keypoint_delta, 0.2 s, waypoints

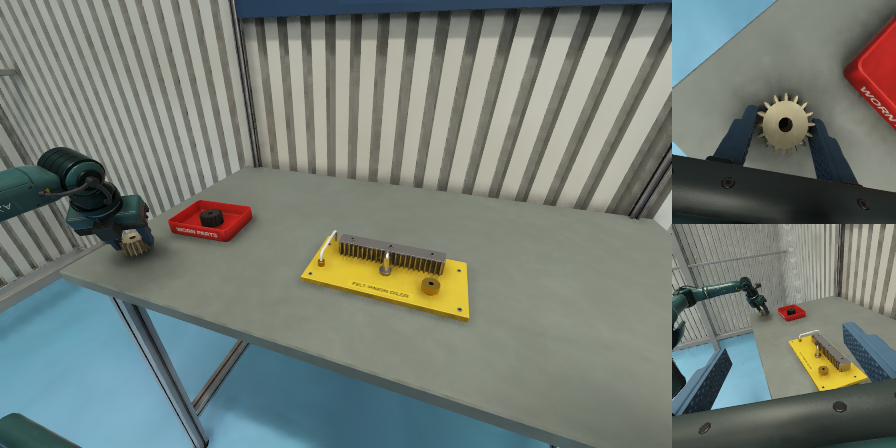R 325 88 155, -81 7 58, 57 -10 82, 110. L -430 349 506, -13 90 41, 96 0 29, 50. Base. Camera 382, 0 52 86, 100 0 0

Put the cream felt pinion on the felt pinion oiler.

R500500500 L503461500496500498504500502 B500500500
